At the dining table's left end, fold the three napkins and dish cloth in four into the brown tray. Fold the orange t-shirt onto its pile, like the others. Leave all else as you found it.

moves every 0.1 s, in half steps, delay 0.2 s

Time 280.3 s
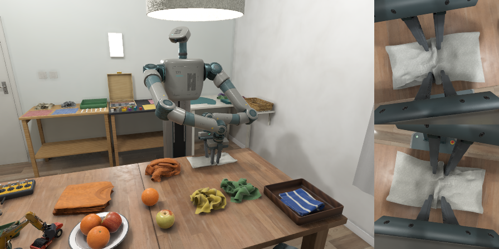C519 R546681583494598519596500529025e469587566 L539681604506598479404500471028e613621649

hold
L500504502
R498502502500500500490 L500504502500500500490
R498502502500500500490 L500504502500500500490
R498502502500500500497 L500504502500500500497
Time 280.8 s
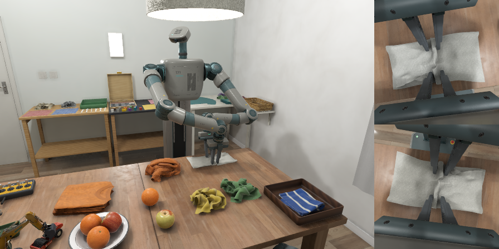C519 R546681583494598519596500529015e469587566 L539681604506598479404500471015e613621649

hold
hold
hold
R498502502500500500494 L498504500500500500494
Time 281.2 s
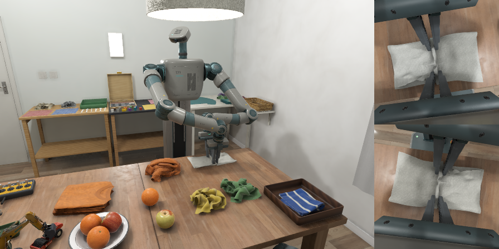C519 R546681583494598519596500529012e470587566 L539681604506598479404500471013e613621649

R498502502500500500494 L498504502500500500494
R498502502500500500495 L498504502500500500495
L498504502500500500495
L498504502500500500495
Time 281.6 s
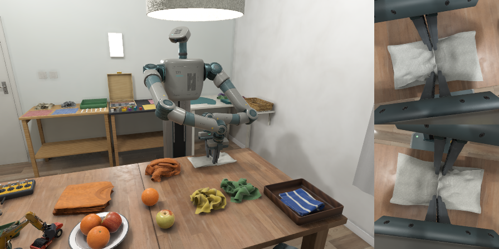C519 R546681583494598519596500529002e470587566 L539681604506598479404500471011e613621649

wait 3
R498492502502500500500 L498494502
R498484502 L498486502502500500500
R498472502 L498474500e504488484
R498464502 L500466500e504486480
R498458502 L498460500e504484480
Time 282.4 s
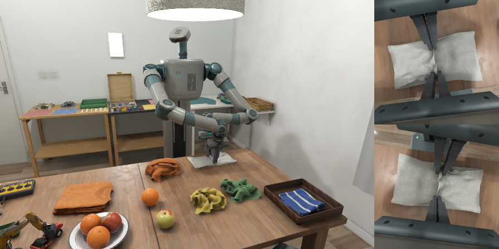C519 R546679583494598520596500529002e469586565 L539679604506598480404500471010e614620649

R498452500 L498454500
R500446496 L500446498
R500440496502498500500 L501440494
R501436494 L501436494e506464460
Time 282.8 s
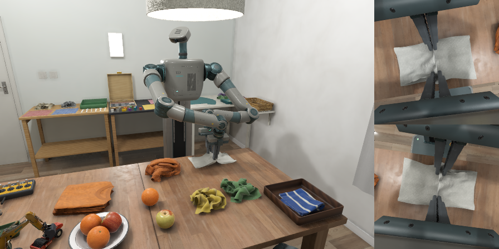C519 R546670582494598520596500529002e468582563 L540670604506598480404500471010e614618645

R501434492 L501434492e512448447
R501434492 L501434492e517436442
R501436490500502500500 L501436492e516430443
R499438490500506500500 L501438490502504500500e518424446
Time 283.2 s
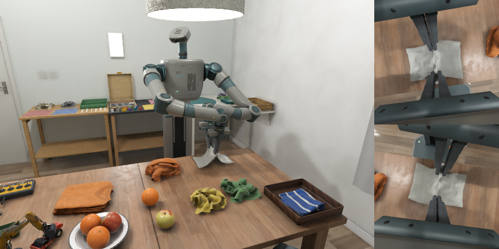C519 R546660581494598521596500529002e468576561 L540660602506598480404500471010e616610637

R501438488500510500500 L503440488500510500500e522418452
R500442484500512500500 L505442489500512500500e525414457
R500442482500514500500 L508442487500514500500e526412463
R498444482500514500500 L510442487502514500500e523424472
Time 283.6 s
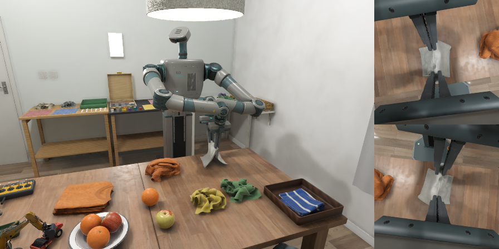C519 R547650578495598521597500525002e466569559 L541650600505598480403500476010e619596629

R498444482500514500500 L510444485502514500500e522438484
R496448483500514500500 L512448485500514500500
R496450483500516500500 L512452483500516500500
R493456487500522502500 L512456483500522500500
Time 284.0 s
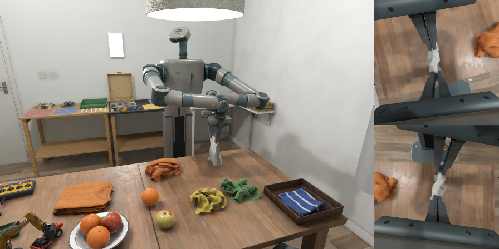C519 R547640575497598521599500516002e464564557 L543640597503598480401500484010e623584625

R493460489500530502500e483474492 L512458483500530500500
R491462489500536500500 L514462485500534500500
R489462489500538500500 L516464486500536500500
R487464490500538500500 L518466486500538500500
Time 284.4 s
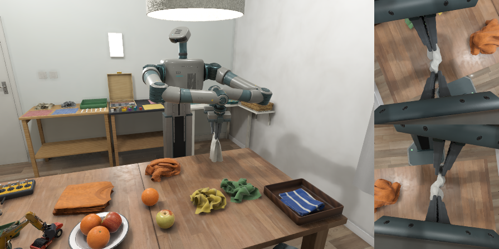C519 R546633572500598521600500500002e461559556 L545633594500598480400500500010e627577625

R485466490500538500500 L518468486500538500500
R485468488500538500500 L518468486498538500500
R485470490500538500500 L520468486498538500500
R487472490502536500500 L520470484500538500500
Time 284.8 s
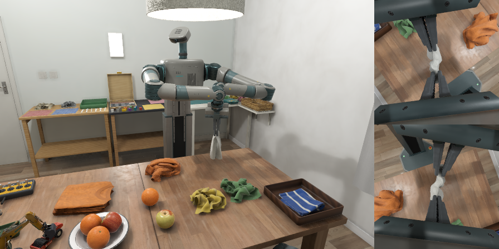C519 R544627570505598520597500476002e455556554 L549628591495598480403499523010e632571629

R487472492500536500500 L518470484500536500500
R489472493500538500500e474480495 L516472484500536500500
R489472495500538500500 L514472483500538500500e513486513
R490472497500538500500 L512472483500538500500
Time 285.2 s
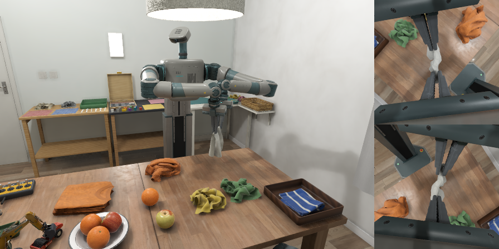C519 R542622568510598519588500452002e450554553 L553622588490598482412499548010e636566632

R490472499500538500500 L512472483500538500500
R490472499500538500500 L512472483498536500500
R492472501500538500500 L510472483498538500500
R492472501500538500500 L510474481498538498500
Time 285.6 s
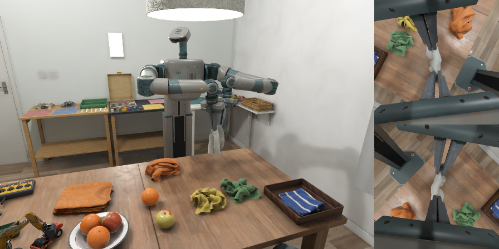C519 R541618568513598516576500435002e446550553 L555618585486598485424499564010e638563634

R492474503500538500500 L510474481500538498500
R492474503502538500500 L510474481500538500500
R491474505500536500500 L508474481500538500500
R491474505500536500500 L508476481500536500500
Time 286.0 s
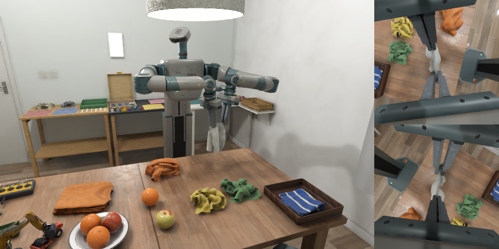C519 R539613568517598513557501418002e443547553 L557613581483598488443500582010e639560634

R491476507500538500500e488480499 L508476481500536500500
R493478507500538500500e490478501 L508476481500538500500
R493480509500536500500 L508478481498536500500
R495486508500524500500 L503486488498524500500
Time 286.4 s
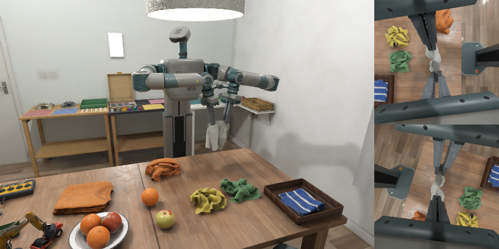C519 R538609569519598508537500407002e441543552 L559609577480598493463499593010e639557633

hold
hold
hold
hold
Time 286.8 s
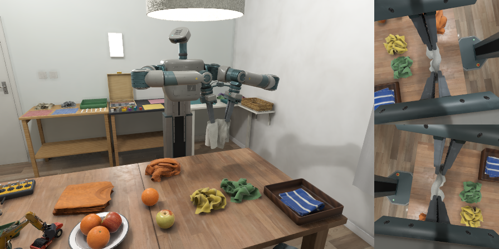C519 R538608569520598507529501404002e440542553 L559608576480598494471500596010e638557632

hold
hold
hold
hold
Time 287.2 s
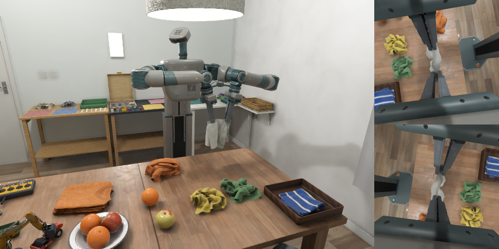C519 R538608569520598507530501404002e440542553 L559608576480598494471500596010e638557632

hold
L498498502500502500500
hold
hold
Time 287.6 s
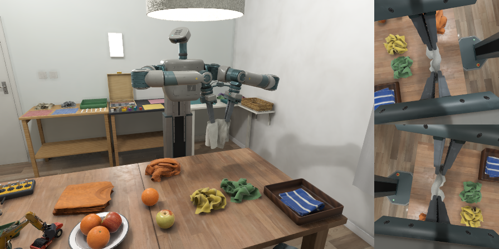C519 R538608569520598507530501404002e440542553 L560608576480598494471500596010e638557632

hold
R494498499500502502500 L504496500502500496500
R490496497498502504500 L508496501
R487494494497502506500 L512494499503500494500
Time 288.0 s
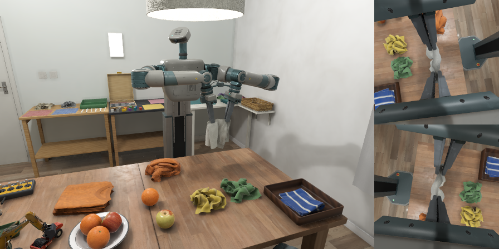C519 R538608569519598507529501404002e440542553 L560608576481598495471500596010e638557632

R487494494 L512494499501500494500
R490496497498500504500
L506498503500500496500
hold
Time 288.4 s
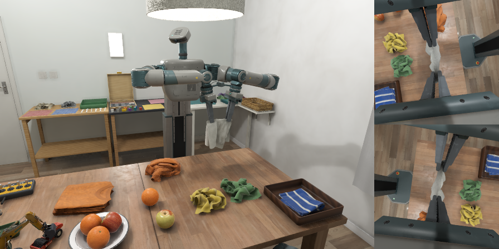C519 R537607568518598506529500404002e441541553 L561607575482598495471500596010e638556631

hold
R492500499
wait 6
R509494505500506502500 L519490506500504498500
R525488511500510502500 L535484508500510498500
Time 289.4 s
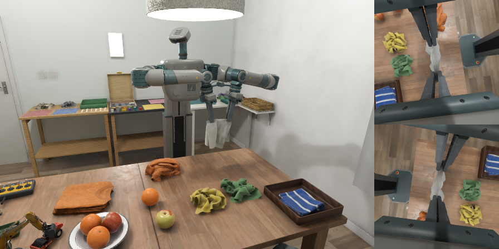C519 R537607568517598505529500404002e441540553 L561607575483598495471500596010e638556631

R538482516500514502500 L549478512500512498500
R542482521500514502500 L553478512500512498500
R542482521500514502500 L551478512500512498500
R542480519498514500500 L549478512500514498500e519482528
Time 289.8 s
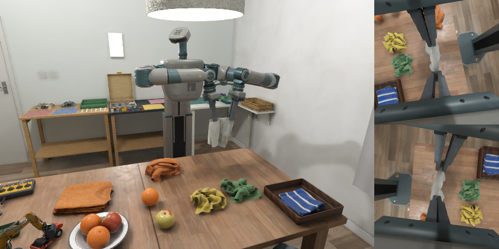C519 R543605570517598504523500403002e447539553 L568605576483598496477500597010e641555636

R542480519498514500500 L549478510500514498500
R542480519500514500500 L549478510500514498500
R542480519500514500500 L547478511500512500500
R542480519500514500500 L547476509500512500500
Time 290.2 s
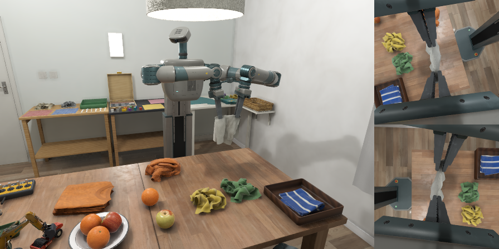C519 R552602574518598503515500401002e456536555 L576601578482598498486500599010e644552641

R544480521500514500500 L547476509500514500500
R542482521500512500500 L545478509500514498500
R527486513 L531484508
R511492507
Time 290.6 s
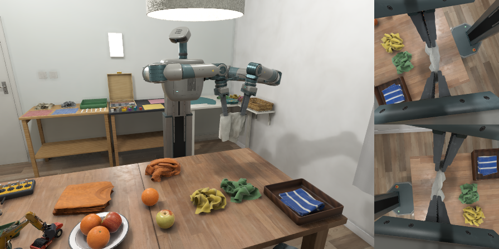C519 R560598577518598501507500400002e465534557 L585598579482598499494500600010e647551646

hold
R496498502500502500500
hold
hold
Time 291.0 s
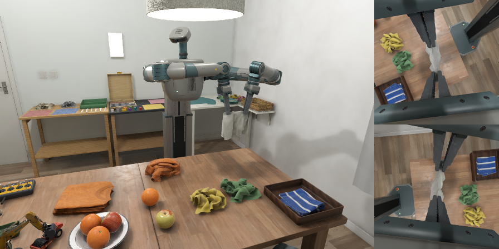C519 R562598577518598501505500400002e467534557 L587597579482598499495500600010e647550646

hold
hold
hold
R494502501 L498500502
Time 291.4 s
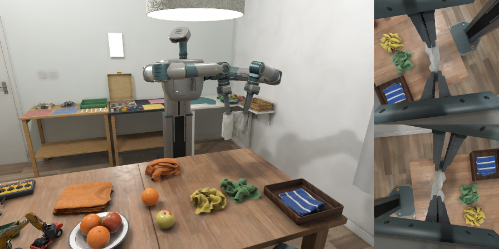C519 R562598578518598501504500400002e467534557 L587597579482598499495500600010e647550647

R494510501e500506500 L498510502e498512498
R496524502e500520500 L498524502e498526498
R496542502e500538500 L498540502e498540498
R496554502e502552500 L500552502e498550498
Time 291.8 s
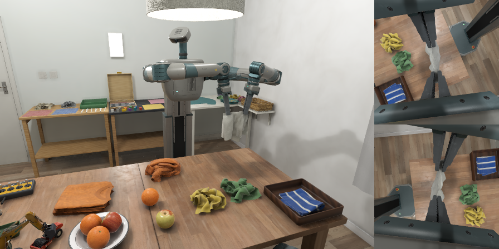C519 R562599578518598501504500400002e467534557 L587599579482598499495500600010e647552647

R496556500e500558500 L500556502e498554498
R496554500e500558500 L498554502500500500500e498556498
R494554501e500558500 L498552502e498556498
R494550501e500556500 L498550502e498554496
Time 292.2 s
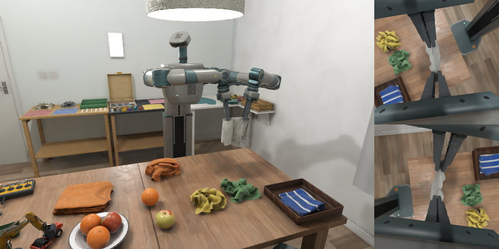C519 R562609577518598501505500400002e467544557 L587609579482598499495500600010e647561647

R494550501e502556500 L498550502e498554496
R496552502e502558500 L498550502e498556496
R496554502e502558500 L498552502e498558496
R496552502e502558500 L498550502e498556496
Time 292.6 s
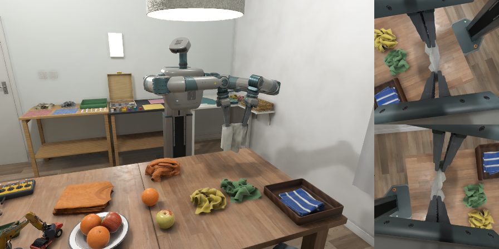C519 R562619577518598501505500400002e467553557 L587618579482598499495500600010e647570647

R496544502e502552500 L498542500e498552496
R496528502e502538500 L498528500e499540494
Le497520494
hold
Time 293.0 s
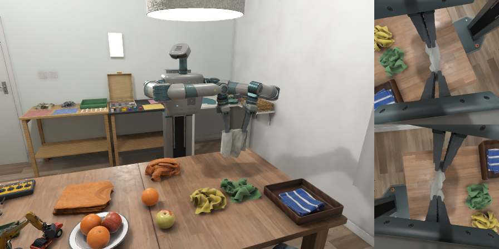C519 R562627578518598501504500400002e467562557 L587626579482598499495500600010e647579647

hold
hold
hold
hold
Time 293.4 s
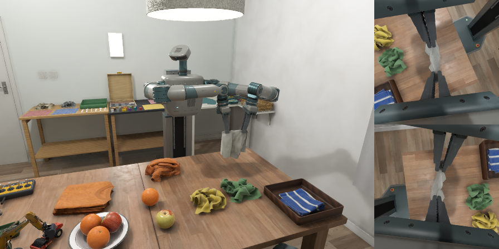C519 R562627578518598501504500400002e467563557 L587627579482598499495500600010e647580646

hold
hold
B501500501
B506500503
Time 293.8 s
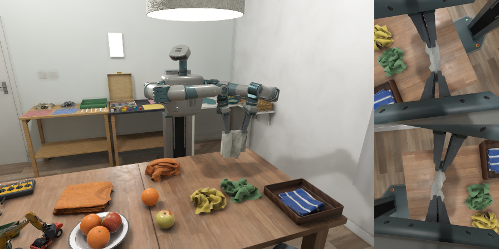C519 R562627578518598501504500400002e467563557 L587627579482598499495500600010e647580646

B513499506
R496502498 B521498509
L500502498 B528498512
B534498515
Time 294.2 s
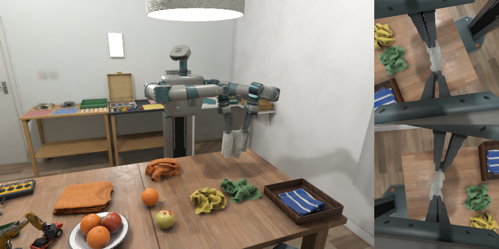C519 R565627574518598501506500400002e470563552 L590627576482598499494500600010e649580644

B540498518
B545497520
B548497521
B550497523
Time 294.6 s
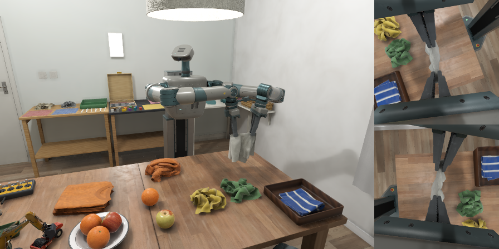C519 R576627561518598502511500401002e482563534 L600627565482598498488500599010e656580636

B552497524
B553497524
B552497523
B550497522
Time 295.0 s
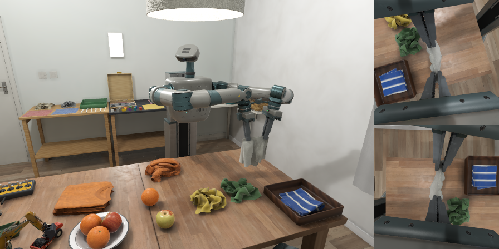C519 R591628546518598504519500402002e499563512 L615627551482598497481500598010e666580626

B547497521
B543498520
B538498517
B533498514
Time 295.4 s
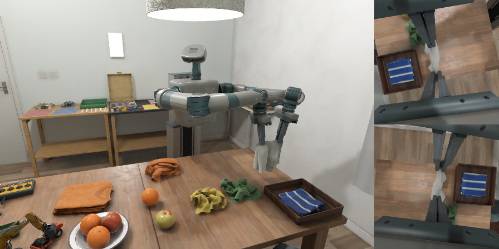C519 R607628531518598505526500403002e517563493 L631627538482598496474500597010e675580618

B526498512
B519499509
B511499505
hold
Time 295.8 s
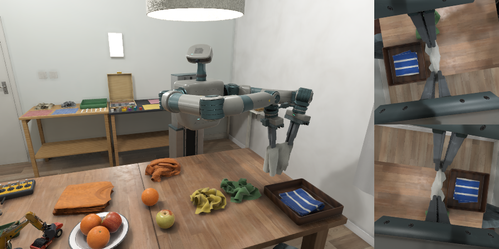C519 R615628524517598506529500404002e527563482 L639627532482598495471500596010e681580613

hold
hold
hold
hold
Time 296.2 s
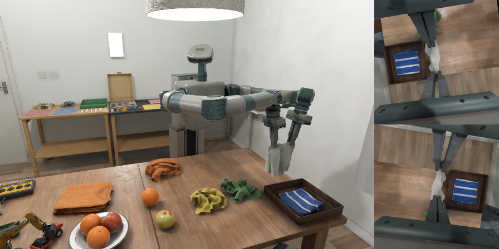C519 R615627525518598505529500404002e528563481 L639627533483598495471500596010e681580613

R498500500500500500500
hold
R496496502 L496496502
hold
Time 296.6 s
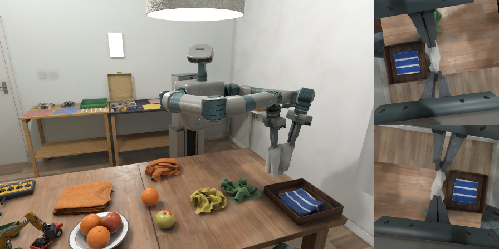C519 R615628525518598506529500404002e528563481 L639627532482598495471500596010e681580612

hold
hold
L498498502
hold
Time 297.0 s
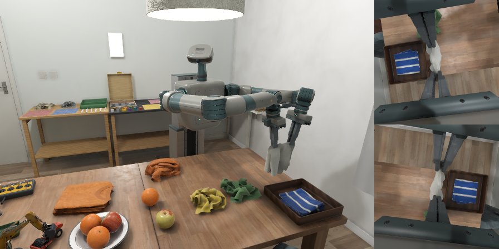C519 R615627524518598505529500404002e528563481 L639627532483598495471500596010e681580612

R496498502
hold
hold
hold
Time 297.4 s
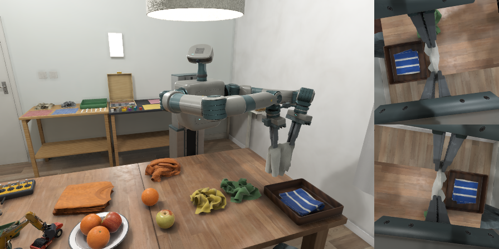C519 R615627525518598505529500404002e528563481 L639627532483598495471500596010e681580612

hold
hold
hold
hold
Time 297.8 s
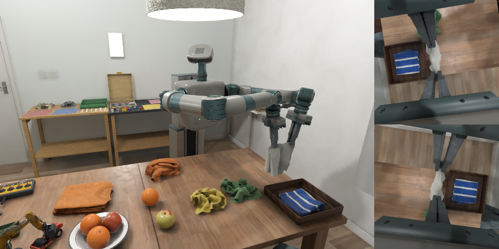C519 R615627525518598505529500404002e528563481 L639627532483598495471500596010e681580612

hold
R490510497 L490510497
R485522494 L483524494
R481530492 L479532492500500500500
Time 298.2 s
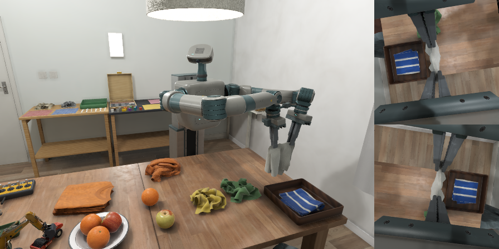C519 R615628525518598505529500404002e528563481 L639627532483598495471500596010e681580612

R483530492 L481534488
R487530492 L485532488
R491530493 L489532489500500502500
R495530489500500498500 L493530487
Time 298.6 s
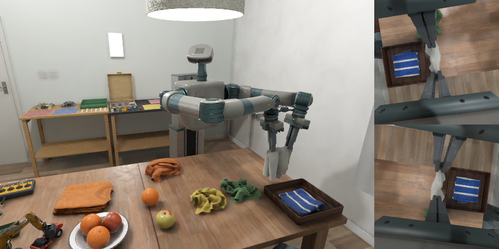C519 R612634523518598505529500404002e525567480 L636633530482598495471500596010e680583610

R497530488 L496530485
R500530482 L498530482
R500528478 L500528478
R503524474 L505524476
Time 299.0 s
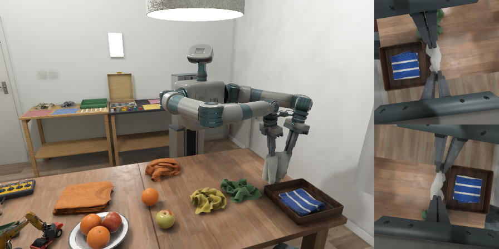C519 R612639521518598506529500404002e524571479 L635639528481598495471499596010e680587608

R505522474 L505522474
R507518471 L505518470
R508514467 L508514467
R508510463 L510510461498500498500
